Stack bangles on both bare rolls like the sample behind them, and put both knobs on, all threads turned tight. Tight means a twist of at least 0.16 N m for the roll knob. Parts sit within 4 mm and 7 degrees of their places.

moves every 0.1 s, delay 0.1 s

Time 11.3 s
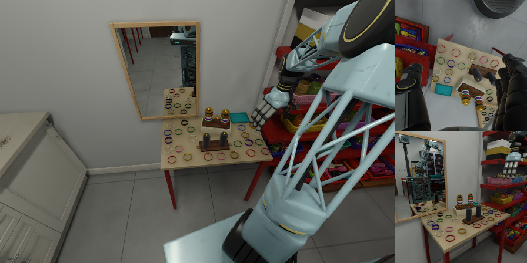C545 R592641413500600500406501466152t500408676i530590678m500590678r470590678e570515316

hold
B505500500
B517500500
B532500500
B546500500
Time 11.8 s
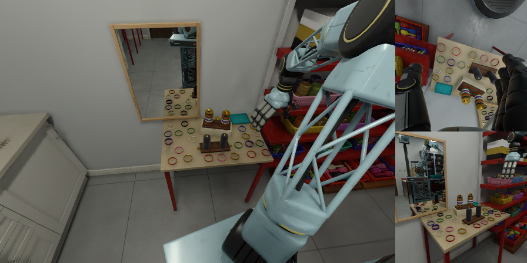C545 R592641413500600501406501466152t500408676i530590678m500590678r470590678e570515317

B555500500
B558500500
B555500500
B547500500
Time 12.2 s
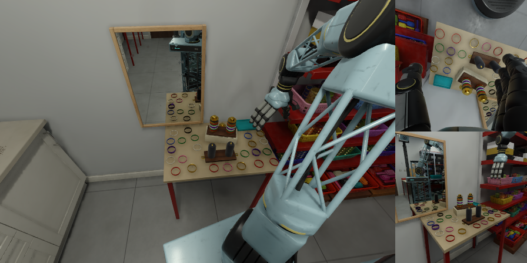C545 R592641413500600500406501466152t500408676i530590678m500590678r470590678e570515316

B534500499
B517500500
hold
hold
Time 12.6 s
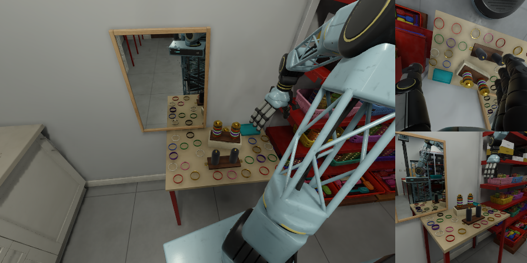C545 R593642413501600500406500466152t500408676i530590678m500590678r470590678e570515316

hold
hold
hold
hold
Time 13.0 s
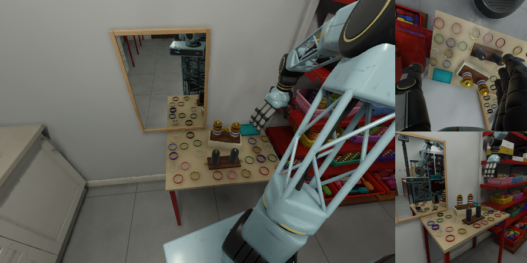C545 R592641413500600500406501466152t500408676i530590678m500590678r470590678e570515316

hold
hold
Ri500504498r500504498
Ri500515493r500515493
Ri500524487r500524487
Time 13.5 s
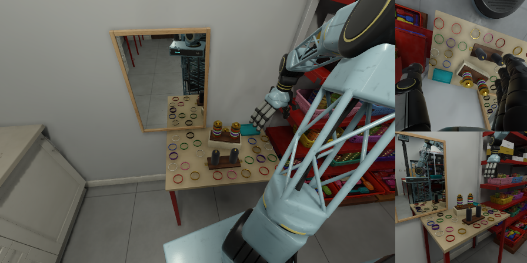C545 R592641413500600500406501466152t500408676i530592677m500590678r470592677e570515316

Ri500528483r500528483
Ri500521485r500521485
hold
hold
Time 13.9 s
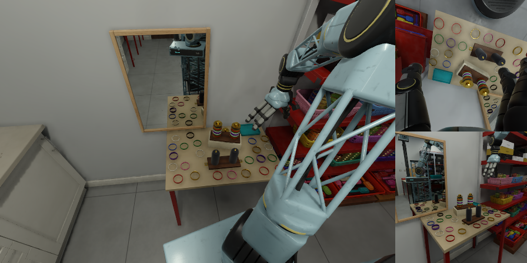C545 R592641413500600500406501466152t500407676i530622660m500590678r470622660e570515316

hold
R501505501499500501500t500501500m500499500
R502510503499500502500t500504500m500496500
R502514505t500508500m500492500
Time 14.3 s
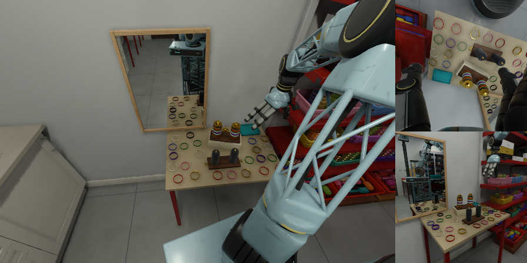C545 R593643414500600500406499466152t500408676i530624657m500589678r470624657e571515317

R502516505500499501500t500510500m500491500
R502519506500497500500t500511499m500490499
R503522506500497500500t500509499m500490499
R503525507500497500500t500507500m500490500
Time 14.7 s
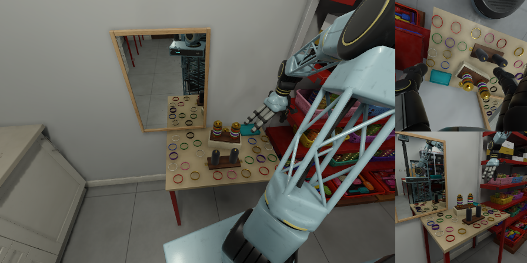C545 R594651416498600499407498464130t500421676i530624657m500575678r470624657e575519323

R502526507501497500500t500506500m500490500
R503526507501497500500t500506500m500489500
R504527507500497499500t500507500m500488500
R503526508500497499500t500508500m500488500
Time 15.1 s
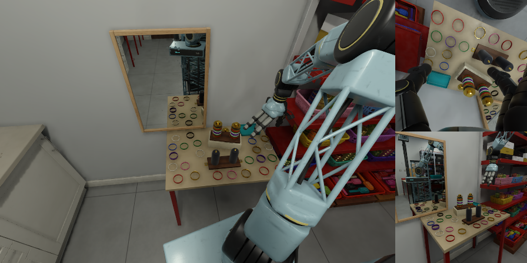C545 R595662419498600499409498460111t500428676i530624657m500562678r470624657e580524330

R502527508500497500500t500508500m500489500
R503526508501497500500t500508500m500489500
R504526508501497500500t500509499m500489496
R504526509t500509500m500488491
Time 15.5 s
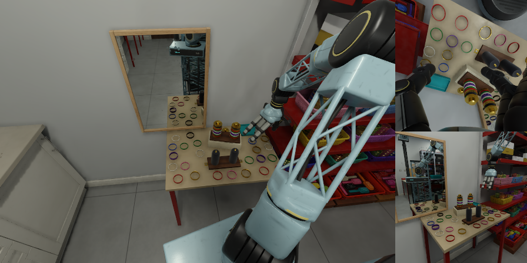C545 R596672422498600499410498456091t500436676i530624657m500551678r470624657e583528335

R504526509500497500500t500510500m500495497
R504526509500497500500t500510500m500496494
R504526510501497500500t500509500
R504525510501497499500t500509495
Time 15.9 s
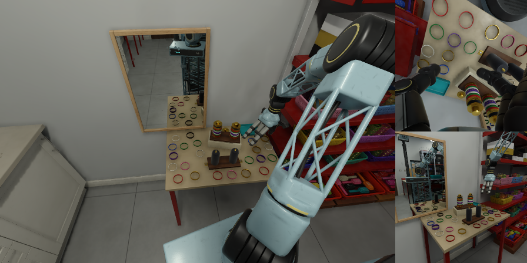C545 R598682426498600499412498453071t500446676i530624657m500541671r470624657e588535342

R504525510500497499500t500510490m500500499
R504525511500497500500t500505500i500499501m500494499r500499501
R505526511501497500500t500500499i500500499m500501500r500500499
R505525510501497500500t500502496m500501500
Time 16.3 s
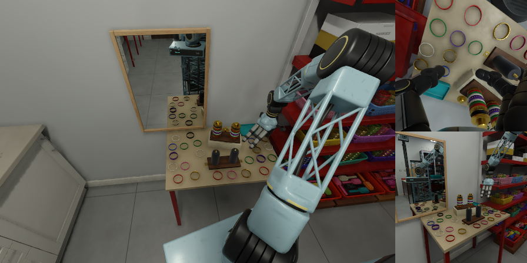C545 R600694431498600499414498448059t500455672i530624658m500537668r470624658e592545351

R504525510500497500500t500505497i500499501m500496499r500499501
R504525510500497500500t500501497i500502499m500501501r500502499
R505525511501497499500t500500497m500502500
R504525510501497499500
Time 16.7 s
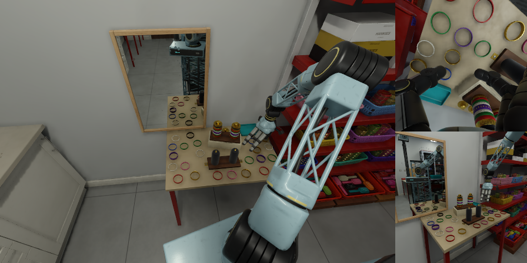C545 R602704435498600498416497445056t500458668i530625657m500537668r470625657e595551356

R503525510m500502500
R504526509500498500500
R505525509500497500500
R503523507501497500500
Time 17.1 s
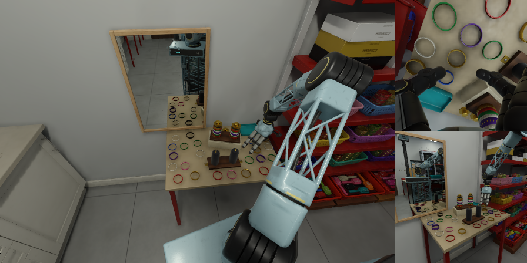C545 R604716440498600498419498442059t500458666i530625657m500540668r470625657e598562363

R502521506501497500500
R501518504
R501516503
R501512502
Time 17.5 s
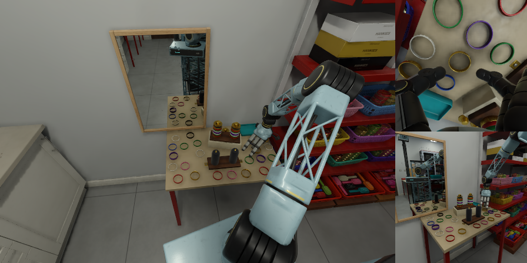C545 R605723442498600499421498439059t500458666i530625657m500540668r470625657e599568366

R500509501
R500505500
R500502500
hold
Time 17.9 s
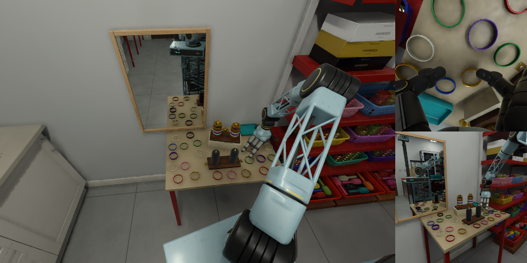C545 R605726442498600499420498439059t500458666i530625657m500540668r470625657e600571368

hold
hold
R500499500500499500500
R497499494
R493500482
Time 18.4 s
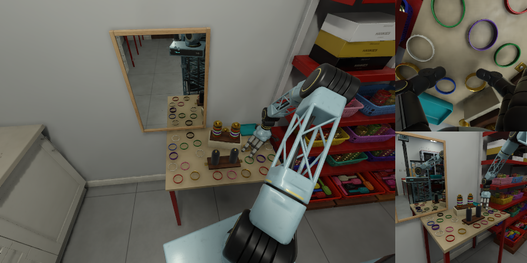C545 R605726442498600499421498439059t500458666i530625657m500540668r470625657e600571368

R491500468
R491499456
R489499449
R484499445
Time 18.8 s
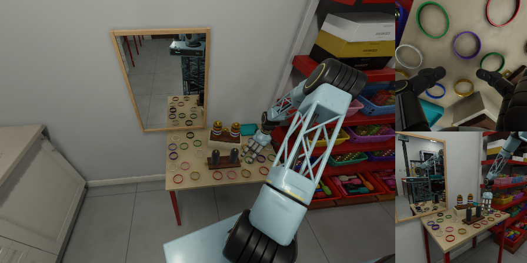C545 R602726431499600499421499439059t500458666i530625657m500540668r470625657e599564364

R476499448
R467499454
R461499461499500500500
R459500465
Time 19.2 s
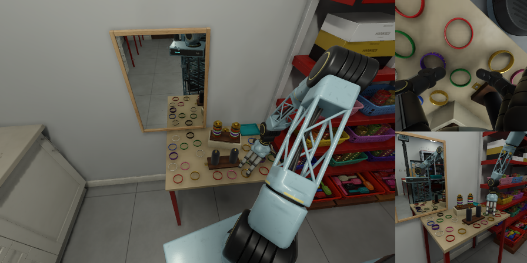C545 R590726408499600500421499439059t500458666i530625657m500540668r470625657e590552360

R464500470
R474500476
R485500484
R494499492
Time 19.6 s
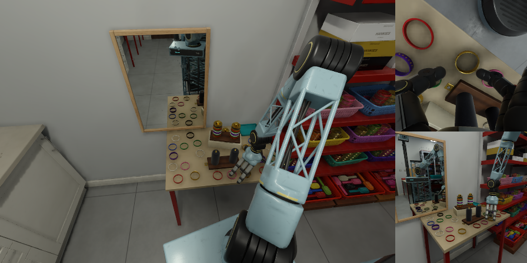C545 R577726396499600499421499439059t500458666i530625657m500540668r470625657e580548361

hold
R500500500
R500501501500500500500
hold
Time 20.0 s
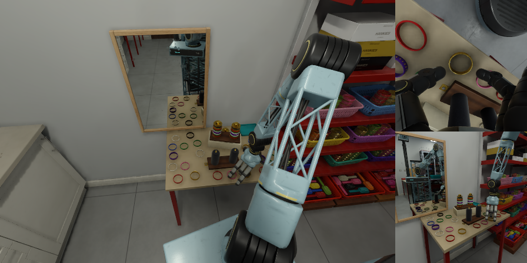C545 R576726395499600499421498439059t500458666i530625657m500540668r470625657e580548361

hold
hold
R500508500
R499516499
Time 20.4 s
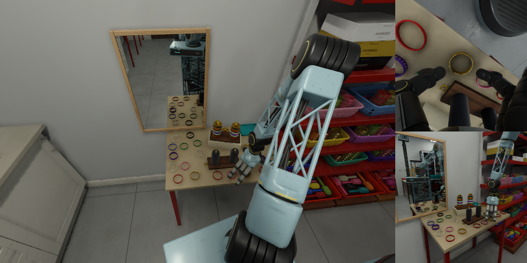C545 R576727395499600499421499439059t500458666i530625657m500540668r470625657e580548362

R499520499
R500518499
R500514500
R500510500
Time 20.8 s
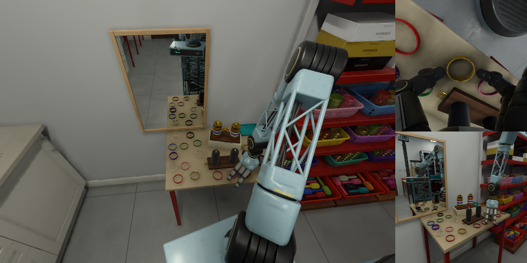C545 R576734395499600499421498439059t500458666i530625657m500540668r470625657e580553366

hold
Rt500499501
Rt500501500m500498500
Rt500507499i500497502m500488497r500497502
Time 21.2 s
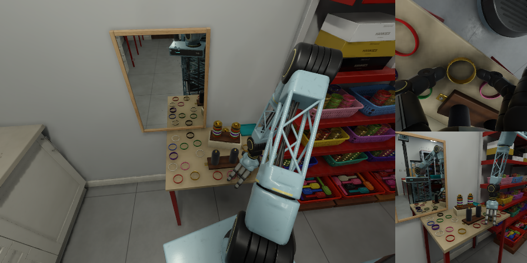C545 R576735395499600500421499439058t500459665i530625657m500540668r470625657e578555368

Rt500514497i500494505m500478493r500494505
R499502499t500519495i500493506m500473490r500493506
Ri500492506m500475491r500492506
R499501499t500518494i500492506r500492506
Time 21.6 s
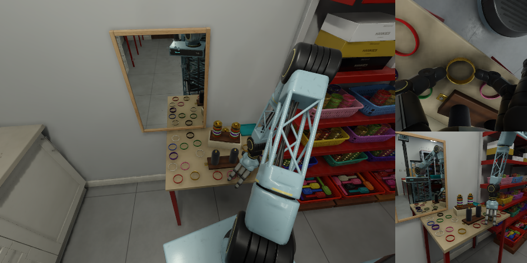C545 R576735395499600500421499439053t500460664i530619662m500536667r470619662e578554368

R499499499i500492506r500492506
R499497499i500492505r500492505
R500494500i500492505r500492505
R500492500i500492505r500492505
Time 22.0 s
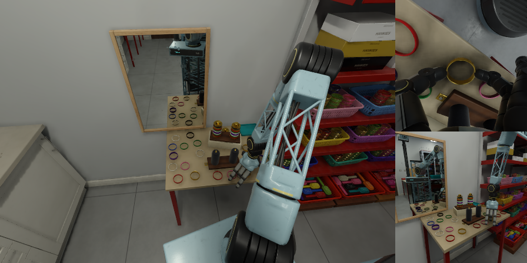C545 R576735395499600499421499439053t500460664i530609669m500536667r470609669e578554368

R500488500i500492505r500492505
R500481500500499500500i500492504r500492504
R499472501500497500500
R498463502500494500500
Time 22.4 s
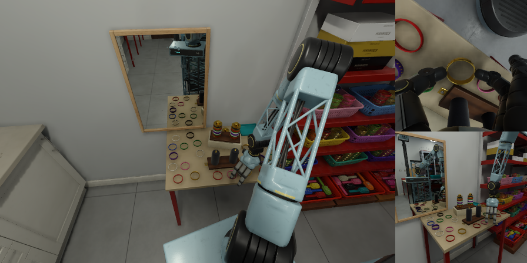C545 R576728395499600499422499438053t500460664i530599675m500536667r470599675e579550364

R497457504500493500500i500496501r500496501
R496453506499492501500e503470465
R492452510499492501500e500473467
R487454516500492501500e498477472
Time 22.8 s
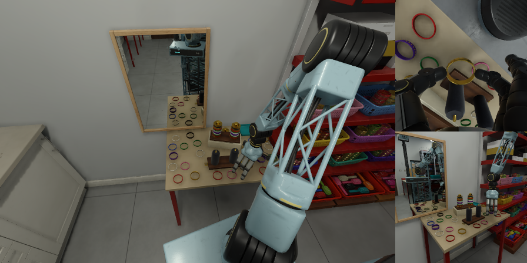C545 R575710397499600499428499430053t500460664i530594676m500536667r470594676e580538351

R482460522500492500500e495484481
R477469529500492500500
R473481532499493500500
R473493533499493501500
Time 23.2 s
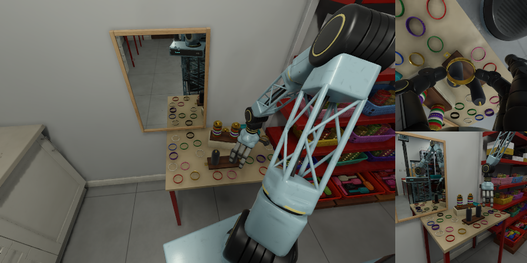C545 R565694408500600499438499422053t500460664i530594676m500536667r470594676e577531344

R477505527500494501500
R486513518500496500500
R492512509
hold
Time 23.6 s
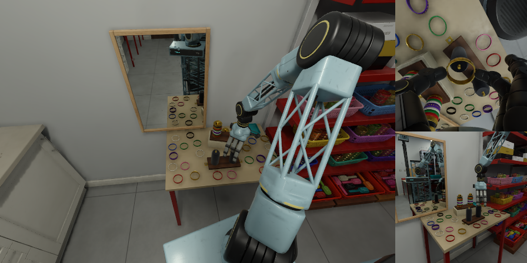C545 R559697416500600498443498418053t500460664i530594676m500536667r470594676e576535350

R500501500
hold
hold
R500504501
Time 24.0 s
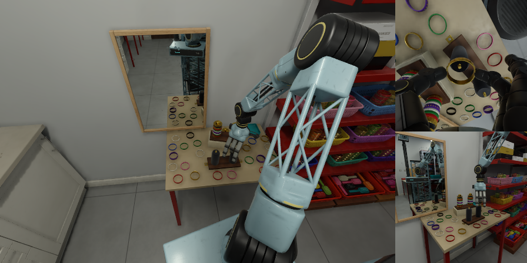C545 R558698416499600498443498418053t500460664i530594676m500536667r470594676e575537352

R500509502501500500500
R500517502
R500523500
R500529499
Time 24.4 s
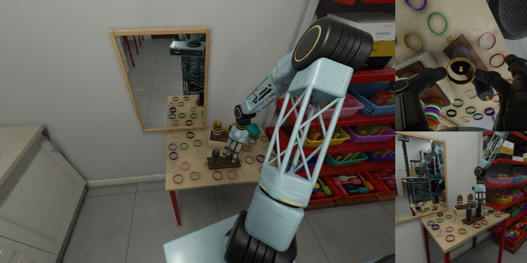C545 R559703417499600499443499418053t500460664i530594676m500536667r470594676e575539354

R500533499
R500535500
R500535500
R500533500
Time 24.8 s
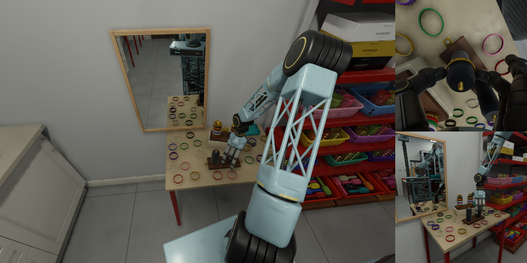C545 R559717417499600499443499418053t500460664i530594676m500536667r470594676e575547362

R500529500t500513496m500481494
R500522499500500500500t500505499m500493499
R500516499t500500501m500500501
R500508500m500500502
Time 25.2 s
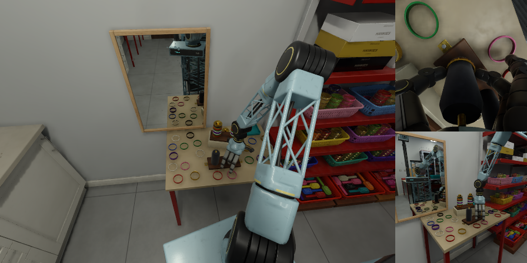C545 R559728417499600499443498418055t500459665i530594676m500538668r470594676e575556371

Rt500500502m500500502
Rt500500502m500500502
Rt500498505i500504498m500502505r500504498
Rt500496506i500509496m500503505r500509496
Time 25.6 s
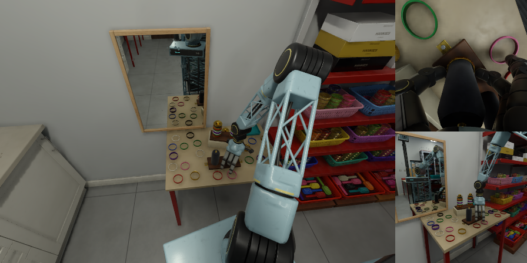C545 R559729417499600499443498418057t500458667i530594676m500539670r470594676e574556371

Ri500519490m500503503r500519490
R500498499i500517490m500502501r500517490
R500487500i500515490r500515490
R500474500i500512492r500512492
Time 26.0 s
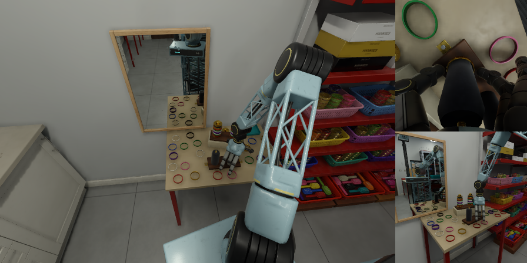C545 R559727417499600499443498418066t500454673i530614665m500543674r470614665e574555370

R500458500t500500499i500509493m500501500r500509493
R499449500i500506495r500506495
R498444502m500501500
R493445503t500502497i500503498m500499497r500503498
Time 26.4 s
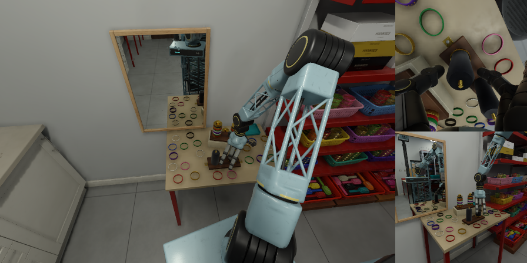C545 R558711417499600499443499418066t500454672i530623659m500543674r470623659e576546362

R479452504t500504496m500499498
R464461503t500506499i500498502m500492499r500498502
R451476498t500500498i500499500m500499498r500499500
R445488491t500502499m500497499
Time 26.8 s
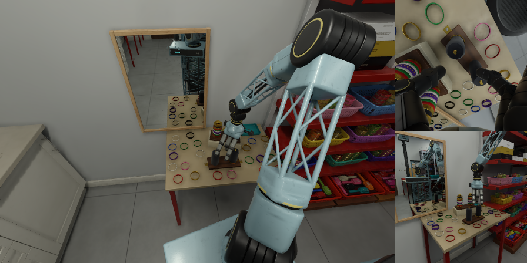C545 R548692418499600499443499418058t500458670i530624658m500539673r470624658e572534351

R445499484t500507498i500496503m500489497r500496503
R446506480t500499498i500502499m500502498r500502499
R449512475t500501500i500501500m500499499r500501500
R451516474t500504499i500495504m500495498r500495504
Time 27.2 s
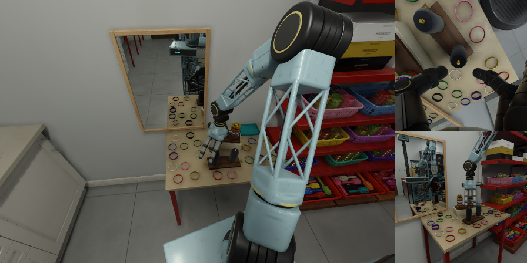C545 R526693411500600499443499418051t500461667i530624658m500535670r470623658e559531351

R455522472t500498500i500500499m500502500r500500499
R458527472t500497499i500502498m500505499r500502498
R462533473
R466537474
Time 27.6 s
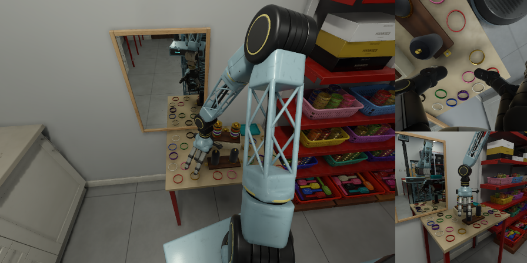C545 R506704399499600499443499418056t500460666i530624657m500539669r470624657e541534358

R474542478t500498500
R482544484
R490539491
R495530495
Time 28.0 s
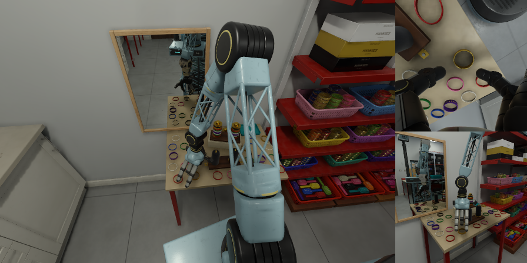C545 R497722392499600498443498418059t500458667i530625657m500540669r470625657e526544367

R499516498
hold
hold
hold
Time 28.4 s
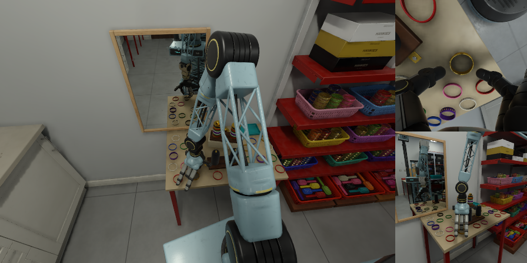C545 R497726391499600499443498418059t500458667i530625657m500540669r470625657e522547370

R498509499
R497518498
R498523499
R499519500
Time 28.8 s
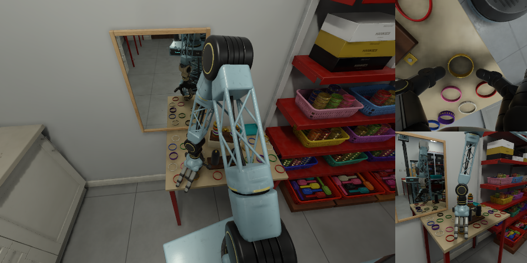C545 R496732391499600499443498418059t500458667i530625657m500540669r470625657e518552372

R501514499
R500509499
hold
R500505499t500504495m500497495
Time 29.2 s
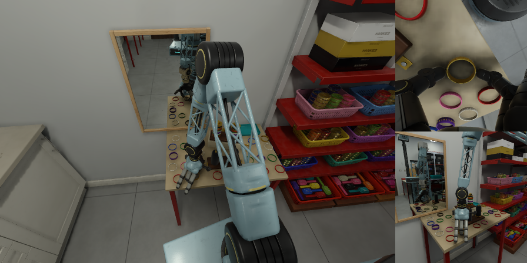C545 R496735392499600500443499418059t500458665i530625657m500540669r470625657e515554374

Rt500507492m500493491
Rt500510493m500490492
Rt500504501i500499501m500495501r500499501
R500499500500500500500t500507503i500493506m500485501r500493506
